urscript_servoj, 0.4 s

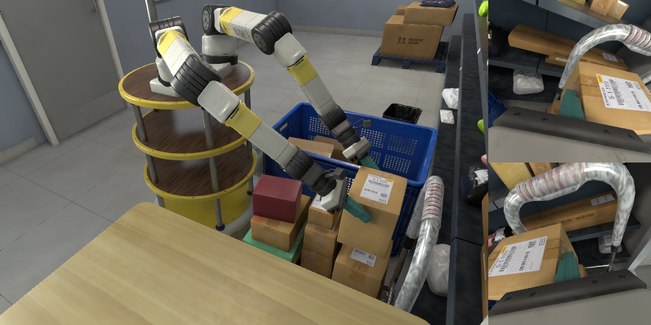R joints 43 83 39 73 -11 -10 -48, 850 -286 685, 78 18 -60, 14 -98 -11, 0. L joints -33 88 -34 73 -14 -27 50, 850 -74 682, 76 -22 -61, -17 -98 13, 0. Camera 894 -1003 1343, -43 70 -57, 86 50 -4
servoj([0.7476, 1.4551, 0.6801, 1.2761, -0.1848, -0.1667, -0.8452]) # right
rq_move(255) # right
servoj([-0.5783, 1.5304, -0.5973, 1.2670, -0.2383, -0.4627, 0.8812]) # left
rq_move(255) # left

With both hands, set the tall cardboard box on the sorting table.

servoj([0.7855, 1.3355, 0.6905, 1.4123, -0.1582, -0.1681, -0.8272]) # right
servoj([-0.6438, 1.4246, -0.6187, 1.3819, -0.3151, -0.4961, 0.9477]) # left
